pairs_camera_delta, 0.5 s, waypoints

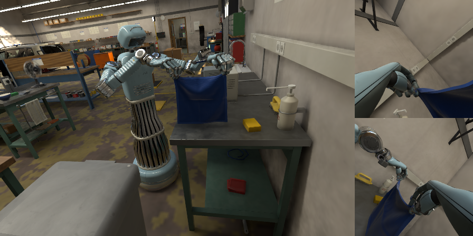R -7 -231 981, 41 89 19, 70 -17 -69, 0, tips 16 80 125, 24 95 127, 6 94 127, -11 90 122, -28 93 106. L 240 -237 926, 27 96 -8, -22 14 96, 0, tips 15 -80 126, 22 -94 127, 6 -94 128, -11 -90 122, -28 -93 106. Camera 1417, -12 -89 -44

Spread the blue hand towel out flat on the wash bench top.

R: position x=-4 y=-4 z=-14 rotation rx=-0.6 ry=-0.1 rz=-0.9 grip=+1 thumb thumb_x=+2 thumb_y=+16 thumb_z=-8 index index_x=-1 index_y=-13 index_z=-4 middle middle_x=+0 middle_y=-7 middle_z=-3 ring ring_x=+0 ring_y=+1 ring_z=+0 little little_x=+0 little_y=+0 little_z=+0 | L: position x=-5 y=-4 z=-12 rotation rx=-1.5 ry=+0.6 rz=-0.4 thumb thumb_x=+4 thumb_y=-24 thumb_z=-11 index index_x=-1 index_y=+15 index_z=-5 middle middle_x=+0 middle_y=+9 middle_z=-3 ring ring_x=+0 ring_y=-1 ring_z=+0 little little_x=+0 little_y=+0 little_z=+0
